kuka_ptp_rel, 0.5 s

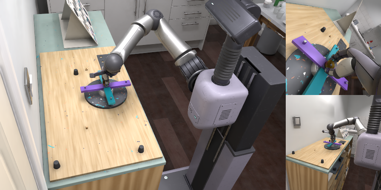R joints 144 53 37 116 -90 -101 138, 423 -288 83, -1 1 -100, -3 -100 -1, 22, tips 14 23 104, 20 57 105, 4 57 104, -8 36 47. Torso joints 720. Base. Camera 620 655 898, -28 -69 -67, -95 30 9

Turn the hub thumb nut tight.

PTP_REL {A1 11.60, A2 1.99, A3 -10.25, A4 9.84, A5 -8.90, A6 12.12, A7 -17.65}
GRIP(30.6)
SET_thumb({thumb_x -0.6, thumb_y -17.4, thumb_z 3.6})
SET_index({index_x 1.2, index_y 11.2, index_z 1.5})
SET_middle({middle_x 0.0, middle_y 10.9, middle_z 2.2})
